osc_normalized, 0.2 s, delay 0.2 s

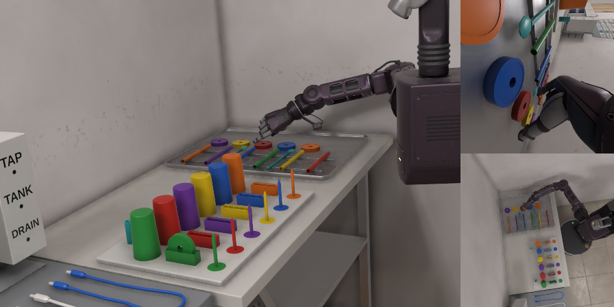R 476 -527 37, 64 -46 -61, 58 82 0, 50, tips 12 -4 105, 13 82 106, 5 37 62, -9 34 56, -18 32 50. Base. Camera 266 1314 555, 17 -94 -29, -99 -15 -9

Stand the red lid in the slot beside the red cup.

[0.008, 0.008, -0.037, 0.008, 0.011, 0.014, -0.16, 0.006, 0.018, 0.000, 0.004, -0.026, 0.000, 0.000, 0.000, 0.000, 0.000, 0.000, 0.000, 0.000, 0.000, 0.000, 0.000, 0.000, 0.000]
